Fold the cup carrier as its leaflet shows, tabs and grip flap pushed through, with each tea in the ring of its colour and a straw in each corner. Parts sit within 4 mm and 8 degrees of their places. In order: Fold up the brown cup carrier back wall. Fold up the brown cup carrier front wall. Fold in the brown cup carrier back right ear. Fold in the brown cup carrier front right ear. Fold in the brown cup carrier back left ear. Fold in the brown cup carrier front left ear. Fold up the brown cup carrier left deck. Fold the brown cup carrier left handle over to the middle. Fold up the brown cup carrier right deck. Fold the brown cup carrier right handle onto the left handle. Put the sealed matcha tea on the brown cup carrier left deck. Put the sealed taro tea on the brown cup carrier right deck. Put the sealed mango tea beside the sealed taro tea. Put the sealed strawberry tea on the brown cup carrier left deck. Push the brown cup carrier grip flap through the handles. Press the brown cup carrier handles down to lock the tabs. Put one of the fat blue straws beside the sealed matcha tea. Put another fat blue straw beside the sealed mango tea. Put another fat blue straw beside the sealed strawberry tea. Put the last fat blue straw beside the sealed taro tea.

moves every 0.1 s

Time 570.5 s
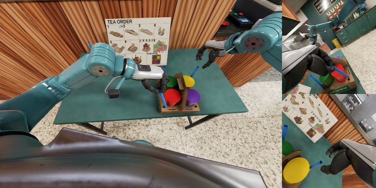C560 R574581344503600507489493599041t515519625i524575626m506575625e620549259 L516578300541591493410538479004t515463624i523445625m506443624e411578299

Li500503499
L497501503499500499500t500496499
L493504508497501496500
R499500500 L491506511495502495500t500497499i499502499
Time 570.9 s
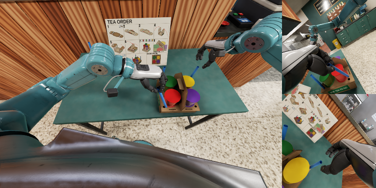C560 R574581344503600507489493599041t515519625i524575626m506575625e620549259 L515578301542590492411539478004t516463624i524445625m506443624e408579297

L491508509496502496500m500501500
L494506506497501497500
hold
hold
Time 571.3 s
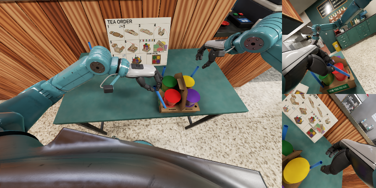C560 R574581344503600507489493599041t515519625i524575626m506575625e620549260 L512581304547587486413543478005t515463624i523445625m506442625e404579294

hold
hold
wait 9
L499501500502499500500
L499501500504498501500
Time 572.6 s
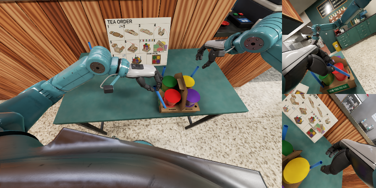C560 R574581344503600507489493599041t515519625i524575626m506575625e620549260 L512581304547588487413543478005t515463624i523445625m506442625e404579294

hold
hold
hold
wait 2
L499502500
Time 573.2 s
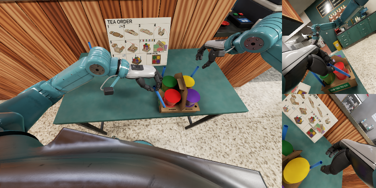C560 R574581344503600507489493599041t515519625i524575626m506575625e620549260 L512581304546588490412543478005t515463624i523445625m506442625e404579294

L499503500500500499500
L498503500
L498502501500500500500
L501500500501500503500
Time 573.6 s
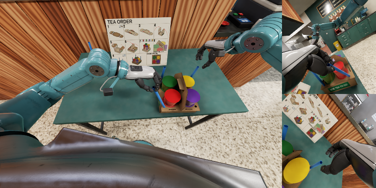C560 R574581344503600507489493599041t515519625i524575626m506575625e620549260 L511582304547588490413544478005t515463624i523445625m506442625e403579293

L506498499502500505500
L513495497502500509500
L518493495503500513500
L521493495503500514500
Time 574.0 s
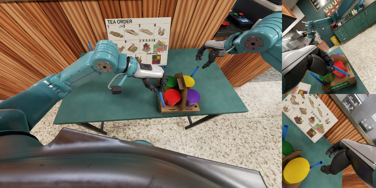C560 R574581344503600507489493599041t515519625i524575626m506575625e620549260 L517580303532594493407531480005t515463624i523445625m506442625e412577300

L522495495504500514500t499497499m500502499
L522497494504500515500
L523499494504500514500t499496499
L522500494503500513500
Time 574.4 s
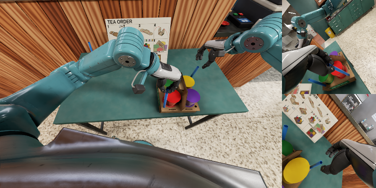C560 R574581344503600507489493599041t515519625i524575626m506575625e620549260 L526580301512599498403512481004t514463624i523445625m506442625e431570310

L518501495503500511500t500496499
L511503497
L504505499
L501504500
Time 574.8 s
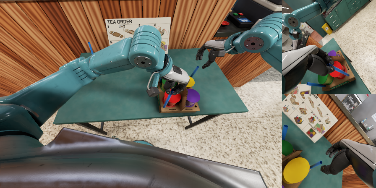C560 R574581344503600507489493599041t515519625i524575626m506575625e620549260 L529581300505600500402505481004t514463624i523445625m506442625e441566312

L500501500500500500500t501497499
L500500500
hold
hold
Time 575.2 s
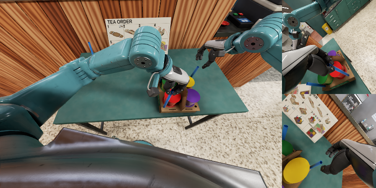C560 R574581344503600507489493599041t515519625i524575626m506575625e620549260 L529581300504600500402504481005t515463624i523445625m506442625e441567312

L500507500t500496499
L501513500
L501516500
L500516500m500503499
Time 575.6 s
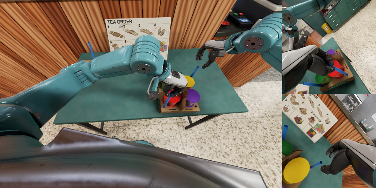C560 R574581344503600507489493599041t515519625i524575626m506575625e620549260 L530586300504600500402504481004t515463624i523445625m506442625e440569311

L500513500
L500510500
L500506500
L500502500
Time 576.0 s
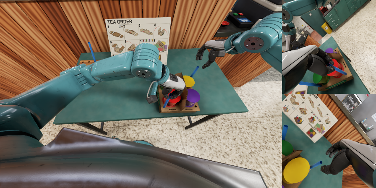C560 R574581344503600507489493599041t515519625i524575626m506575625e620549260 L529590300504600500402504481004t515463624i523445625m506443625e438572310

Lm500502499
hold
R500499500 Lt500497500i500501500m500501500
R500493500 Lt500499500
R500486500 Lt500501500i500499500m500499500
R500482500 Lt500502500
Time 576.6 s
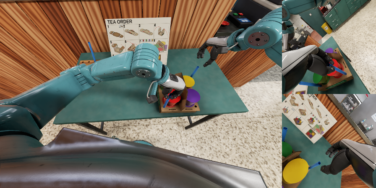C560 R574577344503600507489493599041t515519625i524575626m506575625e620548260 L530590300505600500402504481006t515464624i524444625m506442625e438572310

R500483500 Lt500502500i500498500m500498500
R500490500 L501500500t500503500i500497500m500497500
Lt500506500i500493500m500494500
L502500501t500511500i500488500m500489500
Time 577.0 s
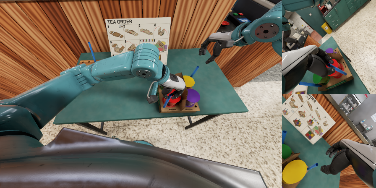C560 R574573344503600507489493599041t515519625i524575626m506575625e619546261 L530590300504600500402504481016t514469624i524439625m506437625e439572310

L502498501t500514500i500485500m500486500
L501491500m500490500
L500482500t501506500
L500475500
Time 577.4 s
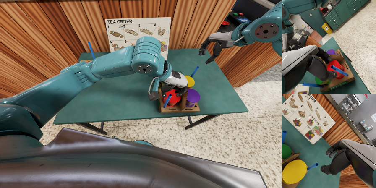C560 R574573344503600507489493599041t515519625i524575626m506575625e619546261 L530585300505600500402505481040t515481624i524426625m506425625e440569311

L500473499i500499500
L500473500t500501500
L500476500
L500485500
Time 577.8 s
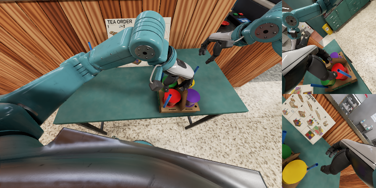C560 R574573344503600507489493599041t515519625i524575626m506575625e619546261 L530575300505600501402505481041t515481624i524425625m506425625e443563313

hold
hold
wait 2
B500501501
B501506508
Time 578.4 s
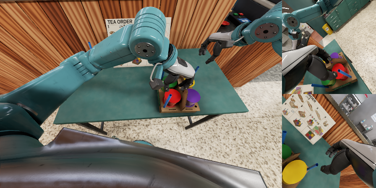C560 R574573344503600507489493599041t515519625i524575626m506575625e619546261 L530574300504600500402504481041t515481624i524425625m506425625e444562314

B503517520
B505529535
B507540548
B508549558
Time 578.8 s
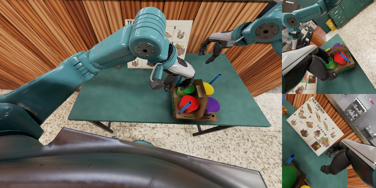C560 R574573344503600507489493599041t515519625i524575626m506575625e623546257 L530574300504600500402504481041t515481624i524425625m506425625e448562314

B508555565
R499499500 B508559570
B509560572
B509559570
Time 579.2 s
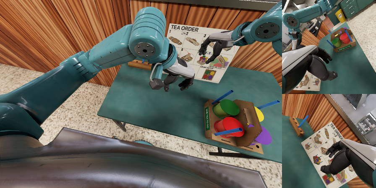C560 R574573344503600507489494599041t515519625i524575626m506575625e624546256 L530574300505600500402505481042t515481624i524425625m506425625e450562313

B508554565
B506547557
B505539547
B505529535
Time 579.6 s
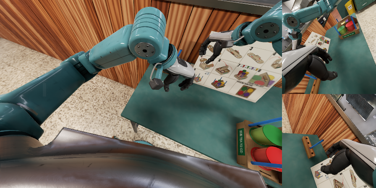C560 R574573344503600507489494599041t515519625i524575626m506575625e622546258 L530574300505600500402505481042t515482624i524425625m506425625e447562314

B504517521
hold
hold
hold
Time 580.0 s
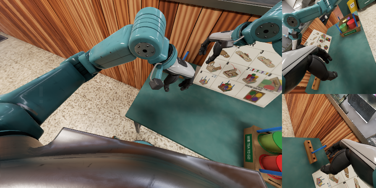C559 R574573344503600507489493599041t515519625i524575626m506575625e619546261 L530574300505600500402505481042t515482624i524425625m506425625e443562314

hold
L499500501
hold
hold
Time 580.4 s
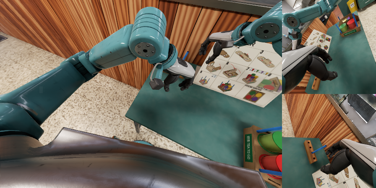C560 R574573344503600507489493599041t515519625i524575626m506575625e619546261 L530574300504600500402504481042t515482624i524425625m506425625e444562314

hold
R497502510499506500500t500503500i500497500m500499500
R495505521499512501500t500507500i500493500m500495500
R493506526499515501500
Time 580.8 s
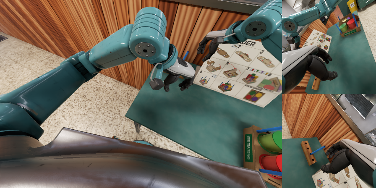C560 R573574349503600505500495600033t515523625i524570626m506572625e616546265 L530574300504600500402504481042t515482624i524425625m506425625e444562314

R494506526498516501500t500505499i500495499m500495500
R494506526499516501500i499497499m500499500
R494506526499516501500t501508498i499495499m500497499
R494506526499516501500t500499500i499500500m500499500
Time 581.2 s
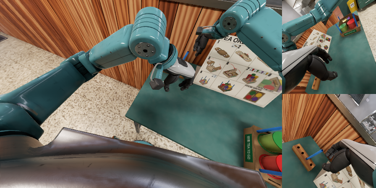C560 R570577360501600502524498597022t515529623i523565625m506568625e606547276 L530574300504600500402504481042t515482624i524425625m506425625e444562314

R493506526499515501500t501505499i500498499m500497499
R493505526499515501500t500497501i501502501m500499501
R494505523499514501500t500502500i500499500m500499500
R497503514500509500500t500497501i500502501m500501501
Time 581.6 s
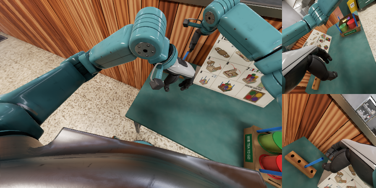C560 R567579370500600499544501590022t515529624i524566625m506567625e594546285 L530574300504600500402504481042t515482624i524425625m506425625e444562314

R499501505
hold
hold
hold
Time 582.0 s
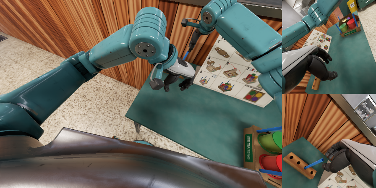C560 R567579371500600500545500589025t515527624i524567626m506568626e592545286 L530574300505600500402505481042t515482624i524425625m506425625e444562314

R501508504499500504500
R502515508498500507500
R501518507498500505500
R500516503499500502500
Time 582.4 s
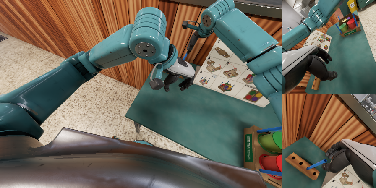C560 R567585373494600498545505589025t515527624i524567626m506568626e590547286 L530574300504600500402504481042t515482624i524425625m506425625e444562314

R499514500
R499512499e502503498
R500508500
R500502500
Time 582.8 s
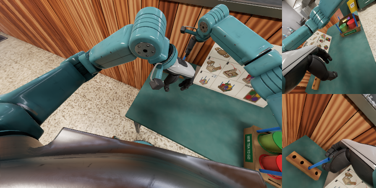C560 R567589373493600498545505589025t515527624i524567626m506568626e591549286 L530574300505600500402505481042t515482624i524425625m506425625e444562314

hold
hold
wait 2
Rt500505500i500494500m500494500 L488502507499493499500
Rm500489500 L476504515497486497500
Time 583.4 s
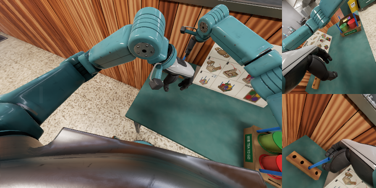C560 R567589373493600498545505589024t515528624i524566626m506567626e591549286 L528574301505600500403505477042t515482624i524425625m506425625e441563314

Rt500505500i500494500m500494500 L471506518496483496500
Rt500504500i500494499m500495499 L472506518497482497500
Rt500504500i500496500 L473505517497482498500
Rt500504500i500497500m500498500 L474504517497483497500
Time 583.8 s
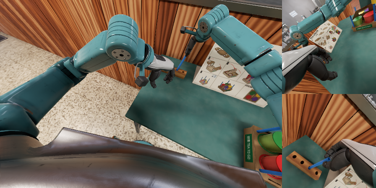C560 R567589373493600498545505589009t516534624i524558625m506558625e591549286 L517576309511599497412508453042t515482624i524425625m506425625e428567311

Rt500502499m500498499 L473505516497483497500
Rt500510497i499494498m500494498 L473506516497483497500
Rt501511496i499493497m500494497 L474505516497483497500
R500499500t501508498i499495498m500496499 L475505516496483497500
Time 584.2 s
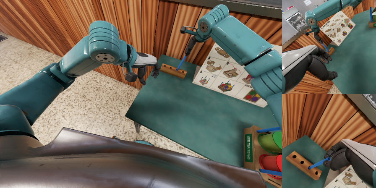C560 R567589373493600498545505589004t515537624i524556625m507555624e591549286 L506578315517599496427509432042t515482624i524425625m506425625e417570307

R501489501 L475505516496482497500
R502478501 L474505516497482497500
R502473501t501507498i499497499 L474505516497483497500
R502472500t501506498m499498499 L474505516497483497500
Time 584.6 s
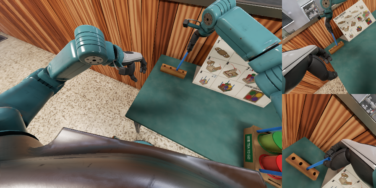C560 R568582373493600498545505589004t516537624i524556625m507555625e591546286 L495580322523597496448508415042t515482624i524425625m506425625e407571301

R501473500t500504498i500498499 L474505516497483497500
R501475501t500504499 L474505515497483497500
R501484501 L474505516497483497500
Rt501507498i499496499m500497499 L474505516497483497500
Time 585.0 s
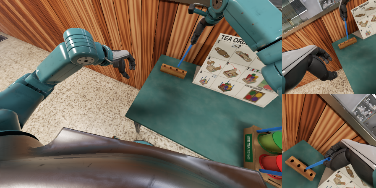C560 R568572373493600498545505589004t515536624i524556625m506555625e590541287 L484582329528596498472506404042t515482624i524425625m506425625e399572296

R500500500 L473505517497482497500
L472505517497482497500
L472505517497483497500
Rt501506499 L474505516497484498500
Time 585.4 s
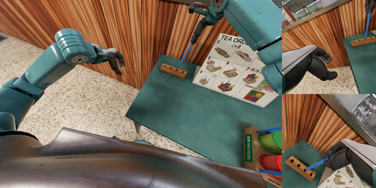C560 R568572373493600498545505589004t515537624i524556625m506555625e590541287 L472584337533594501497502400042t515482624i524425625m506425625e392571291

R500500500t501505499 L484504510498490499500
hold
Rt500504498i499497499m500498499 L499500500
Rt500503499i500498499m500499499 Le498496501
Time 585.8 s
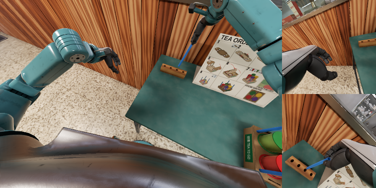C560 R568572373493600498545505589004t516536624i524556625m506555625e590541287 L468585339534594502506500400042t515482624i524425625m506425625e390571289

Rt500502500i500498500m500499500 L500500500
Rt500504499
R500497500t501506498i499497499m500498499
R500485500t500505499m500497499
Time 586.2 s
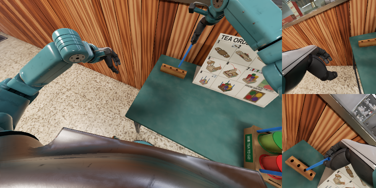C560 R568571373493600498545505589004t515536624i524556626m506555625e590540287 L468585339534594502506500400042t515482624i524425625m506425625e390570289

R500470500t500503499i499497499
R500458500t500502500i500498500m500498500
R500452500e491469503
R500449500t500502500m500499500
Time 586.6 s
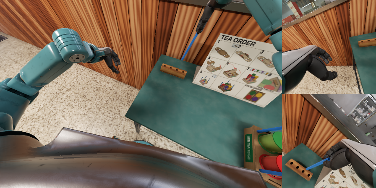C560 R568555373493600498545505589005t515535625i524556626m506555625e587531289 L468585339534594502506500400042t515482624i524425625m506425625e390570289

R500450500
R499455500t501502499
R500463500i499499499
R500478500t500501499
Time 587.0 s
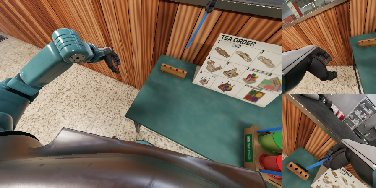C560 R568536373493600497545505589005t516535624i524556626m506555626e580518289 L468585339534594502506500400042t515482624i524425625m506425625e390570289

hold
Ri500499500
Rm500500499
Rt500502500 B499499499
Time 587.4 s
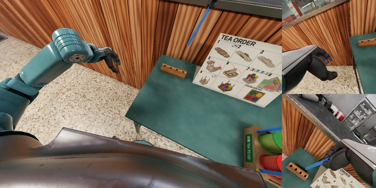C560 R568534373493600498545505589005t515535624i524556626m506555625e579517289 L468585339534594502506500400042t515482624i524425625m506425625e390570289

B496496495
B490490487
B482482478
B473475470
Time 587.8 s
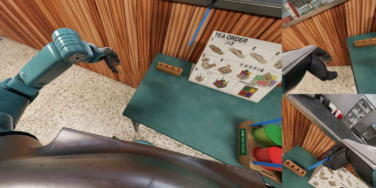C560 R568534373494600497545505589005t515535625i524556626m506555625e580517289 L468585339534594502506500400042t515482624i524425625m506425625e390570289

B467469462
B461465455
B457461450
B453459446
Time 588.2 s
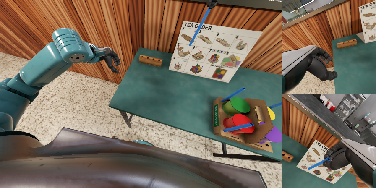C560 R568534373493600497545505589005t515535625i524556626m506555625e579517289 L468585339534594502506500400042t515482624i524425625m506425625e390570289

B451457444
B451456443
B452457444
B453459446
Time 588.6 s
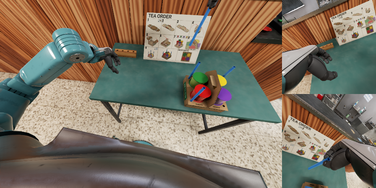C560 R568534373493600498545505589005t515535625i524556626m506555625e579517289 L468585339534594502506500400042t515482624i524425625m506425625e390570289

B457461449
B462465455
B467470462
B473476469
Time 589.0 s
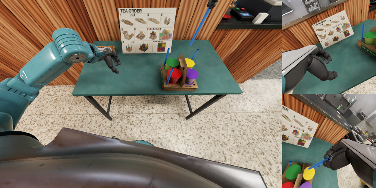C560 R568534373493600498545505589005t515535625i524556626m506555625e579517290 L468585339534594502506500400042t515482624i524425625m506425625e389570290

B481482477
B489489486
hold
hold
